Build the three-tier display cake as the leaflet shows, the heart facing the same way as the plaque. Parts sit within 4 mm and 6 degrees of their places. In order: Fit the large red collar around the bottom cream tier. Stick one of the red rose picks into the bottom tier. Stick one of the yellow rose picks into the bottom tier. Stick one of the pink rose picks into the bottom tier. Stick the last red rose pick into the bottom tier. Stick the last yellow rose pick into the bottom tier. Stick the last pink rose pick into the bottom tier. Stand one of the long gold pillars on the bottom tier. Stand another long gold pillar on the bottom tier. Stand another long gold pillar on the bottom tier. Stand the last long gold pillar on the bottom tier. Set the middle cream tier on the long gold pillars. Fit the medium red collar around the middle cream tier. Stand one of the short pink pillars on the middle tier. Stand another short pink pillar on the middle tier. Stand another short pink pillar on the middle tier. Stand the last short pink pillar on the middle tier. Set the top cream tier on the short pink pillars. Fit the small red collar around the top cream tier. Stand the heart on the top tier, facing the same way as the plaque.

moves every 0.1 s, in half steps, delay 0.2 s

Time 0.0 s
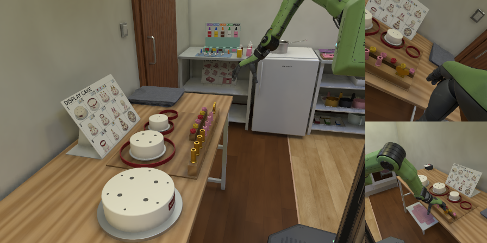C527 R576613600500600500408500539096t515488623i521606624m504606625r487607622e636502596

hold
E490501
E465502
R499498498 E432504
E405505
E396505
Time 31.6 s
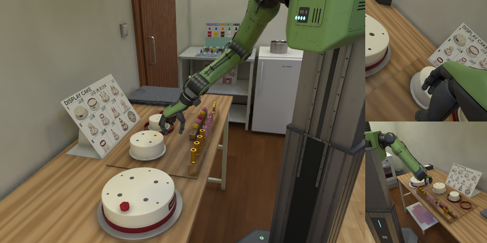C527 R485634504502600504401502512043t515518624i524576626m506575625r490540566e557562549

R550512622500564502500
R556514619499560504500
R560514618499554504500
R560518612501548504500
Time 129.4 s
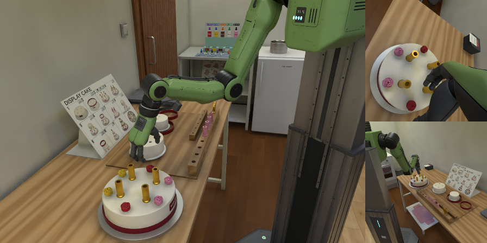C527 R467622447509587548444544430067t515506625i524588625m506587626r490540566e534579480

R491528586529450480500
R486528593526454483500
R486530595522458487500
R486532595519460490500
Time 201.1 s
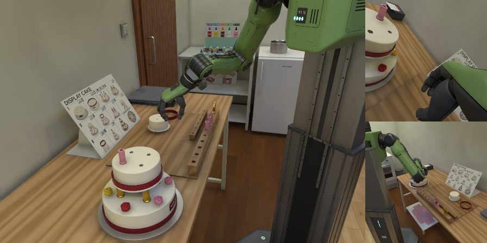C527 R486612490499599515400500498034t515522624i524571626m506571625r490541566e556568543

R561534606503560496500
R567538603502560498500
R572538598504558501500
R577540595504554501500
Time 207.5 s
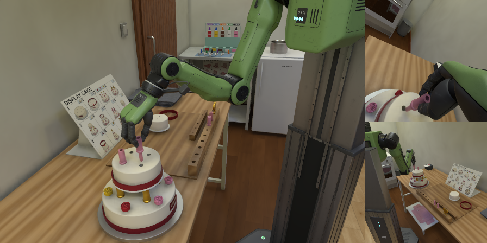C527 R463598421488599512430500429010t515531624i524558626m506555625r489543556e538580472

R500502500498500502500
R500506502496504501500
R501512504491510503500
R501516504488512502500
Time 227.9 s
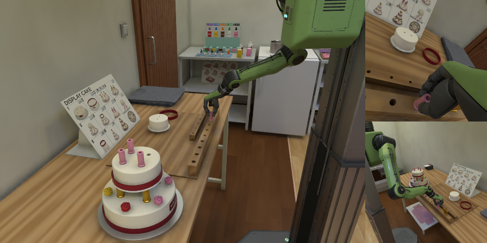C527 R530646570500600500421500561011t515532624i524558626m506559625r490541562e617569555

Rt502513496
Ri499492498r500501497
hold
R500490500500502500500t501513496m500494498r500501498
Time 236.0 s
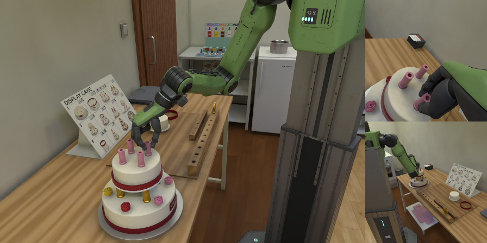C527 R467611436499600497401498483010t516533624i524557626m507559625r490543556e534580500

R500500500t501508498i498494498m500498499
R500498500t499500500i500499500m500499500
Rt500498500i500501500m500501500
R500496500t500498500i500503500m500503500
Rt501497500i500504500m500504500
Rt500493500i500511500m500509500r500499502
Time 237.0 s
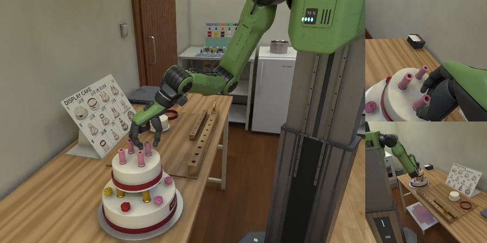C527 R467610435499600497401498483031t515523624i524570625m507569625r490542559e534580500

R476436491500512500500r500499504
R449432482500514500500
R423446476502514501500
R409466475503510499500
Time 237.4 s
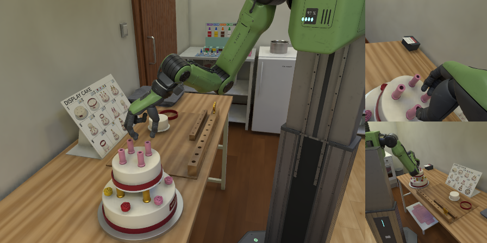C527 R464599434498600497401498490034t515522624i524572625m507571625r490540565e529579497

R403476475503508499500
R400480476
R398482480502502501500
R400484482502500501500
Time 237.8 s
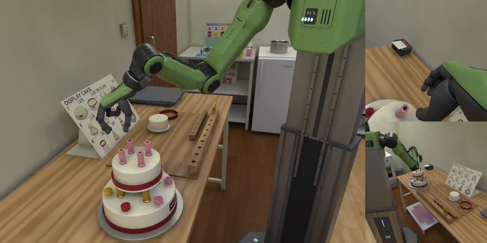C527 R444592429499600499400499497034t515522624i524572625m507571625r490540566e516573484

R400484482502498501500
R400484480502494501500
R404484482502492501500
R413486485502492501500
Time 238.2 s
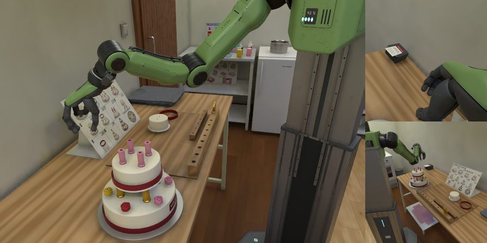C527 R422588424500600500400500497034t515522624i524572625m507571625r490540566e504562472

R432488488499492502500
R452490492499492502500
R475494497
hold
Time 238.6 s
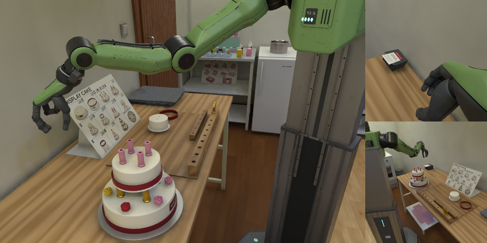C527 R405586421501600501400501491034t515522624i524572625m507571625r490540566e494547461

hold
hold
hold
hold
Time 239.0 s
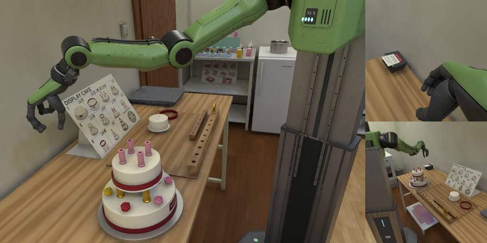C527 R404585421500600501401500490034t515522624i524572625m507571625r490540566e492542459

B500500496
B500500485
B500500468
R499500504 B500500451
R497500508 B500500439
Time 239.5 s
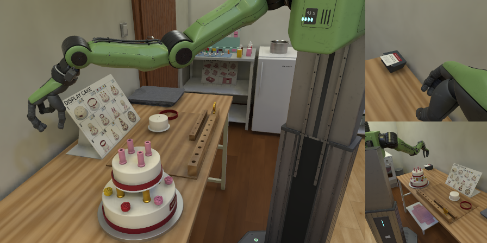C527 R403585424500600501400500491034t515522624i524572625m507571625r490540566e492543461

R498500506499500502500 B500500432
R500498502 B500500429
R502498498500500500500 B500499430
B500499437
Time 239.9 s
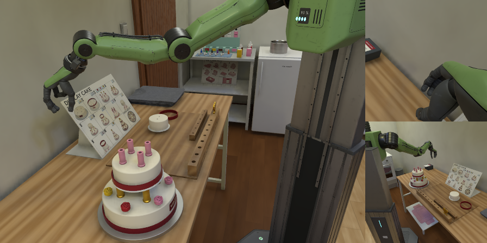C527 R399585459500600501400499508034t515522624i524572625m507571625r490540566e493543480

B500499448
B499499462
R500500496 B499500478
B497500490
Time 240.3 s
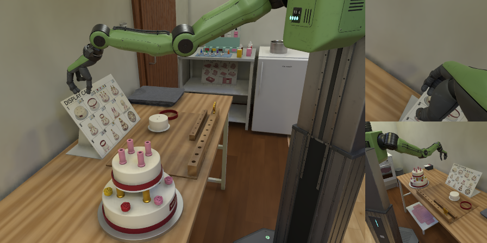C527 R401585498500600501404500527034t515522624i524572625m507571625r490540566e498543501

R500498494 B488500486
R502498498 B473500470
B458501451
R513492515 B448503439
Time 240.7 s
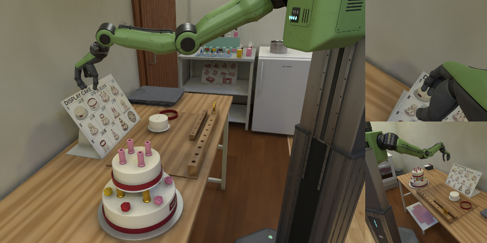C527 R404586508500600501405500531034t515522624i524572625m507571625r490540566e502543507

B443504434
B443504435
B449503443
B461502454
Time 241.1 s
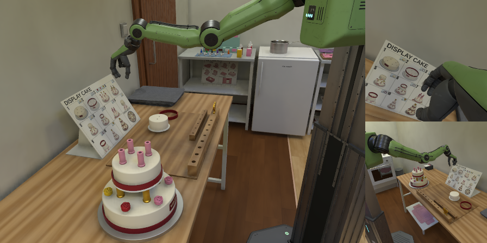C527 R433585549500600501411500546034t515522624i524572625m507571625r490540566e529543530

B475501471
R486508496 B490501488
R483512495
hold
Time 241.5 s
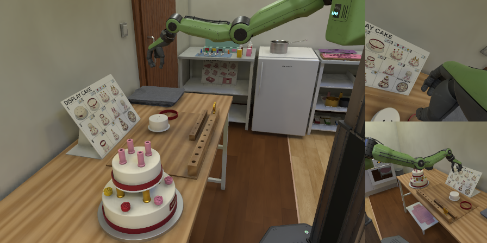C527 R466584577499600501419499558034t515522624i524572625m507571625r490540566e556543546

hold
hold
hold
hold
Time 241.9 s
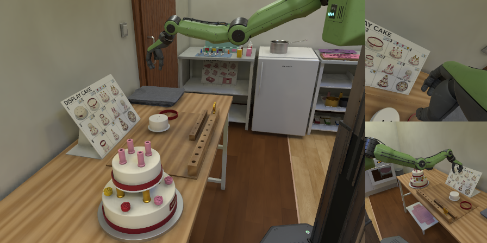C527 R463586576500600501419500558034t515522624i524572625m507571625r490540566e556543546

hold
hold
hold
B500500500
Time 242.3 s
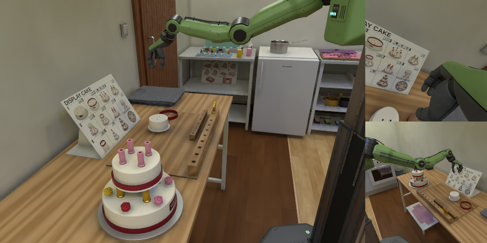C527 R464585577500600501419500558034t515522624i524572625m507571625r490540566e556543546

R502504499
R500514500e500516500
R497526499e500528500
R498536501e500536500
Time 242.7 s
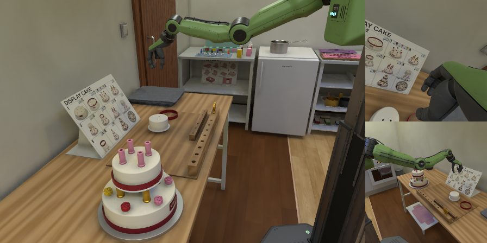C527 R464585577500600501419499558034t515522624i524572625m507571625r490540566e556543546

R500540500e500540500
R502550499e502544499
R500550500e500544500
R499550498e500544500
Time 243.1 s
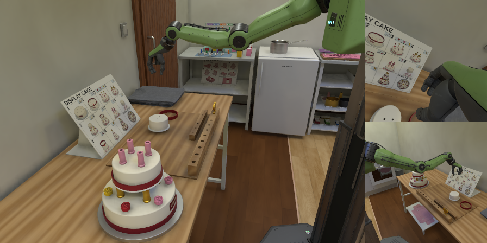C527 R464593577500600501419500558034t515522624i524572625m507571625r490540566e556550546

R499544498e500544500
R500542500e500544500
R500544500e500544500
R500546500e500544500
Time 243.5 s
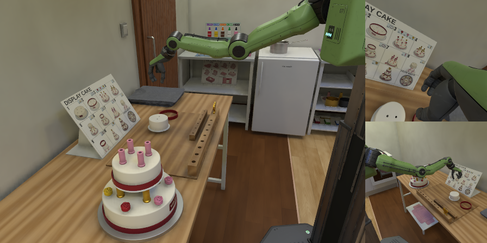C527 R464604577500600501419500558034t515522624i524572625m507571625r490540566e556560546

R499546498e500544500
R499542498e500544500
R500542500e500544500
R500542500e500544500
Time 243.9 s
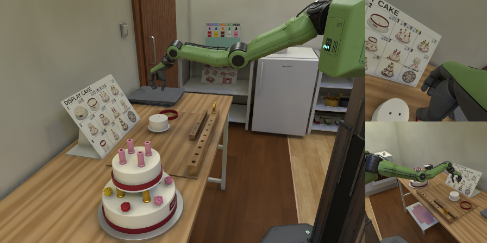C527 R464613577500600501419500558034t515522624i524572625m507571625r490540566e556569546

R500544500e500544500
R500546500e500544500
R500544500e500544500
R500544500e500546500
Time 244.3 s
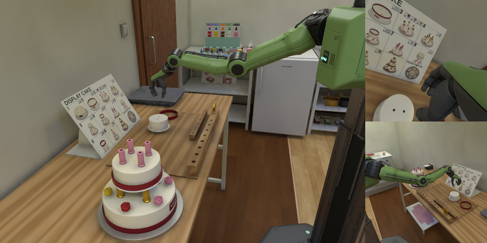C527 R464623577500600501419500558034t515522624i524572625m507571625r490540566e556579546

R499544498e500546500
R499544498e500546500
R499546498e500546500
R500544500e500546500
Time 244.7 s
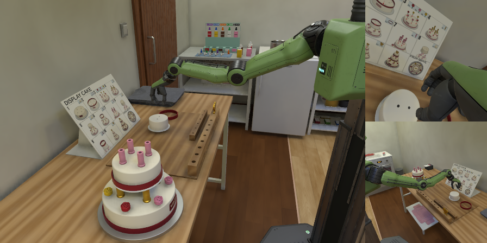C527 R464632577500600501419500558034t515522624i524572625m507571625r490540566e556589546

R500540500e500544500
R500532500e501542502
R500520500e500528500
R500510500e500512500
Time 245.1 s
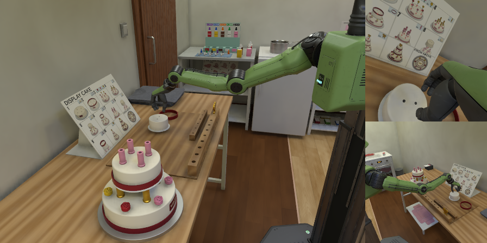C527 R464642577500600501419500558034t515522624i524572625m507571625r490540566e556599546

hold
hold
hold
hold
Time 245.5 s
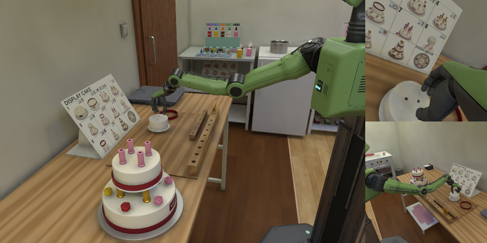C527 R464645577500600501419500558034t515522624i524572625m507571625r490540566e556602546

Rt500498500i500503500m500501500
Rt499485502i500518500m500511501r500500506
Rt497465498i499536494m499529498r498509529
Rt498452488i497545487m498545490r497547548
Rt501459483i497537484m498542486r496581534
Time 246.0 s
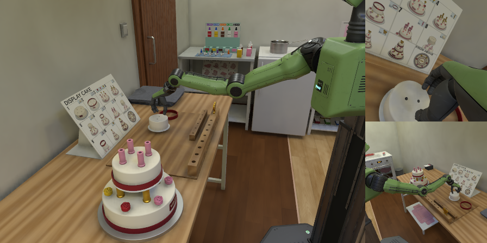C527 R464645577500600501419500558051t515514626i524583626m507578626r490540570e556602546

Rt500474484i498524487m498531485r498576509
Rt502489491r502541493
Ri500504497r502517492
Rt501498498r501509495
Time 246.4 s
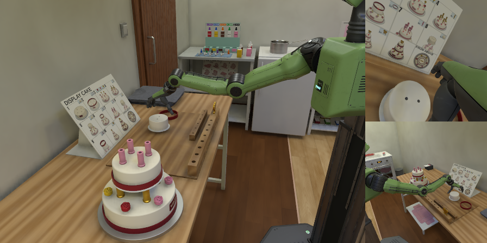C527 R464645577500600501419500558096t514467610i521628609m504626611r486619611e556602546

R495506493500498500500t500507506i500490508m500491508r500495506
R487514481498494501500t500513510i500487510m500488510r500489509
R483526476498494501500i500487510m500488510r500488509
R488536483498496501500t500509505i500494504m500494504
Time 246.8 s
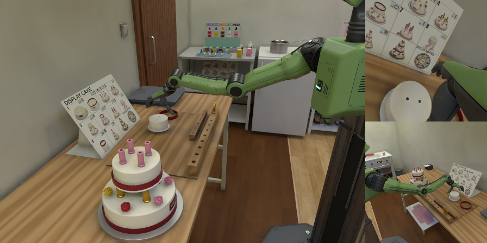C527 R463646576500600501418500557096t515467610i521625612m504626613r487625610e556602546

R495540491498498501500t500502501i500499500m500499500r500497502
R499534496t500497498i500497501m500498500r500499501
R499522498i500499501m500498501
R500510500t500499500
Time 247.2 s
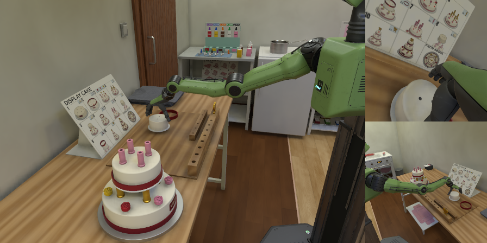C527 R461653573500600499416500555096t515478618i521616618m504617618r488616616e554601543

R500502500500500500500t500503502i500502499m500501500
R500500500t500506502i500497501m500499500
Rt500501500i500499500m500500501
Rt500501500m500500501
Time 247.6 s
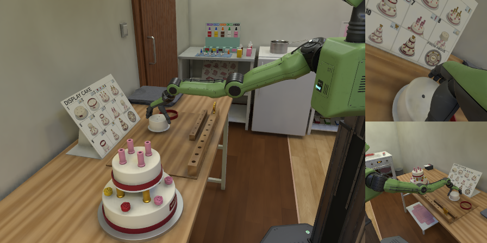C527 R461655573500600499416500555096t515477617i521615618m504616619r488616616e553600543

Rt500501501i500499501m500498502r500497502
Rt500504502i500498502m500494503r500495503
Rt500504502i500497502m500494503r500495503
Rt500503502i500496503m500495503r500495503
Ri500495503m500495502r500495503
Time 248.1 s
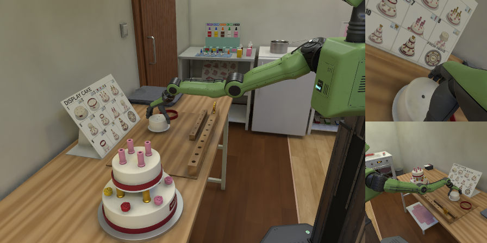C527 R461655573500600499416500555096t515480619i521613620m504613622r488613618e553600543

Rt500503502i500494503m500495502r500495502
Rt500504503i500493503m500495501r500494501
Rt500504502m500496500r500495500
Rt500506502i500501500m500495500r500495500
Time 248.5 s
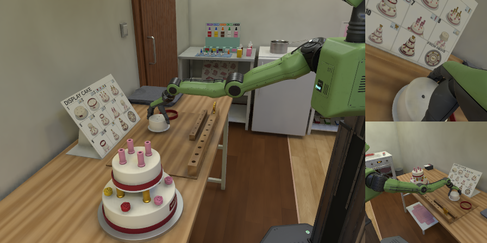C527 R461655573500600499416500555096t515484621i521608623m504606625r488607622e553600543

Rt500502501m500495500r500495500
Rm500494500r500495500
Rt500513504i500494502m500497501r500498500
Rt501531506i499484504m500493501
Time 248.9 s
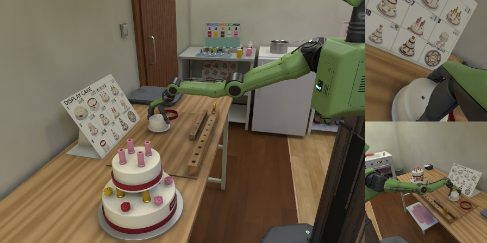C527 R461655573499600499416500555096t515486622i521607624m504602625r488600622e553600543

Rt501547504i499476505m500488501
Rt502549502i499474504m500485500
Rt502549502m500484500r500499500
Ri499474504
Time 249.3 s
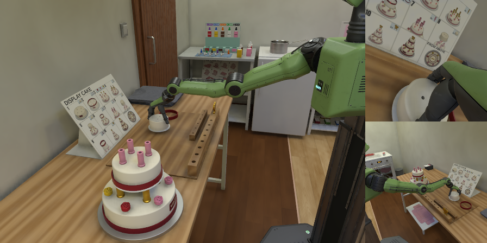C527 R461655573499600499416500555096t514490624i521604625m504601626r488598622e553600543

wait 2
R500502500
R500496500e500492500
R500484500e500482500
R500470500e500470500
R502458499e500464500
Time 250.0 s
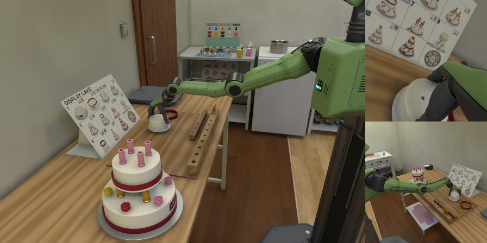C527 R461654573500600499416500555096t515490624i521604625m504600626r488598622e553600543

R502448499e503460501
R502446499e501460502
R500450500e500458500
R500456500e500458500
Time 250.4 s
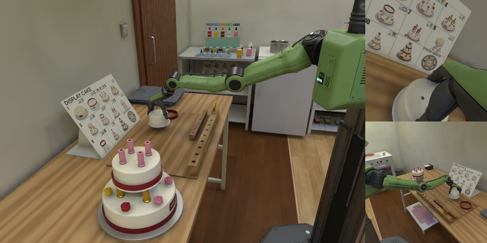C527 R461646573500600499416500555096t515490624i521604625m503600626r488598622e554593543

R500456500e500458500
R500456500e500458500
R500458500e500460500
R500460500e500462500
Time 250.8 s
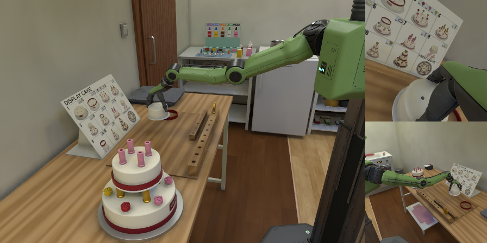C527 R461637573500600499416500555096t515490624i521604625m503600626r488598622e554584543

R501462497e500464500
R501458497e500460500
R502458499e500458500
R500456500e500458500
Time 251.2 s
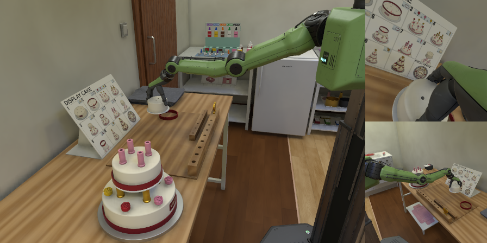C527 R461628573500600499416500555096t515490624i521604625m503600626r488598622e554575543

R500458500e500460500
R500460500e500460500
R502458499t502547502m502485500r499499500e500460500
R502456499e500458500
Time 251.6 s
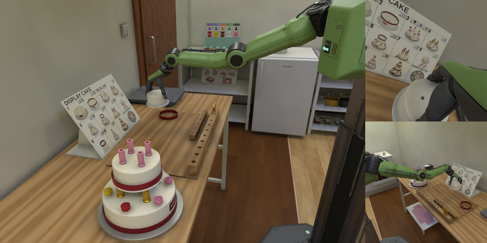C527 R461619573500600499416500555096t515490624i521604625m503600626r488598622e554566543

R502454499e500458500
R500458500e500458500
R500460500e500460500
R500458500e500460500
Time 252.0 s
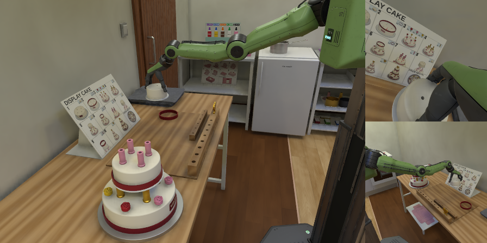C527 R461610573500600499416500555096t515490624i522604625m504600626r487597622e554557543

R502458499e500460500
R502458499e500458500
R502462499e500456500
R499468498e499458498
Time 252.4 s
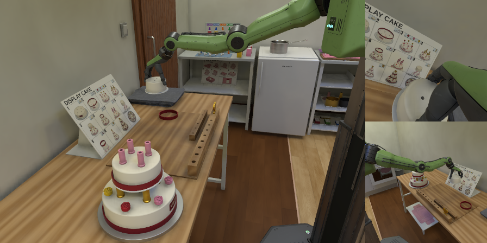C527 R461602573500600499416500555096t515490624i522604625m504600626r487597622e554549543

R499478498e499472498
Re500488500
Rt502546502i498474504m500485499r501499500
hold
